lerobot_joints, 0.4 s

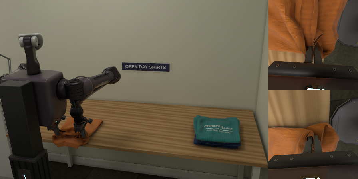R joints 93 24 -129 127 -59 -35 98, 322 -107 38, 26 0 -97, -97 0 -26, 5. L joints 94 19 -130 127 -59 -34 -78, 316 91 38, 26 0 -96, -96 1 -26, 4. Torso joints 723. Base. Camera -1163 -921 938, 90 27 -33, 27 -96 -5
{"right_j1.pos": 92.8, "right_j2.pos": 24.1, "right_j3.pos": -129.2, "right_j4.pos": 127.5, "right_j5.pos": -58.8, "right_j6.pos": -34.8, "right_j7.pos": 97.6, "right_grip.pos": 4, "left_j1.pos": 93.6, "left_j2.pos": 19.0, "left_j3.pos": -129.7, "left_j4.pos": 127.2, "left_j5.pos": -59.2, "left_j6.pos": -34.4, "left_j7.pos": -77.8, "left_grip.pos": 3, "t1.pos": 723.3, "forward.pos": 0.0, "left.pos": 0.0, "turn_left.pos": 0.0}

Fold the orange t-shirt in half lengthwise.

{"right_j1.pos": 92.5, "right_j2.pos": 23.9, "right_j3.pos": -129.2, "right_j4.pos": 128.1, "right_j5.pos": -59.3, "right_j6.pos": -35.4, "right_j7.pos": 98.5, "right_grip.pos": 27, "left_j1.pos": 93.4, "left_j2.pos": 18.6, "left_j3.pos": -129.7, "left_j4.pos": 127.9, "left_j5.pos": -59.7, "left_j6.pos": -35.0, "left_j7.pos": -76.6, "left_grip.pos": 27, "t1.pos": 723.2, "forward.pos": 0.2, "left.pos": 0.0, "turn_left.pos": 0.0}
